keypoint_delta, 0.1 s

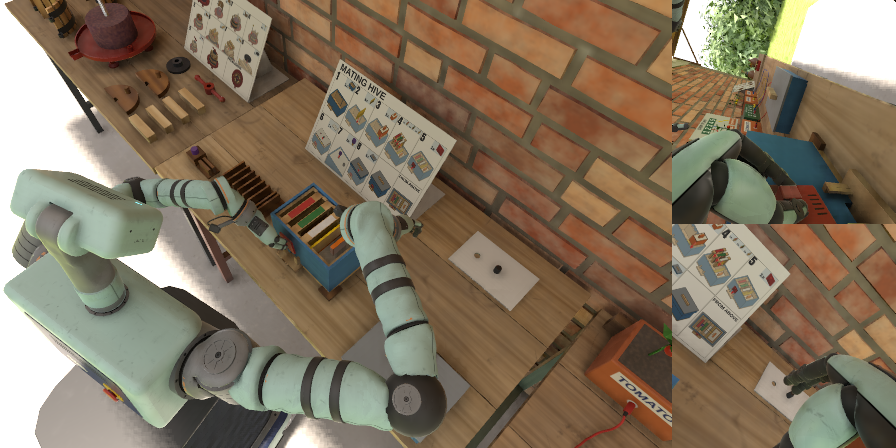R 125 814 467, 0 100 0, 82 0 58, 81, tips 13 -10 103, 18 89 104, 3 90 105. L -136 968 553, 43 88 20, -67 17 72, 3, tips 13 -28 104, 13 -50 105, 6 -37 53. Base. Camera 1071, 0 85 53, 100 0 0

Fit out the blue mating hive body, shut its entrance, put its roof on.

R500500500 L500500500503499497497501503t501487496i502512495m500500500 B500500500
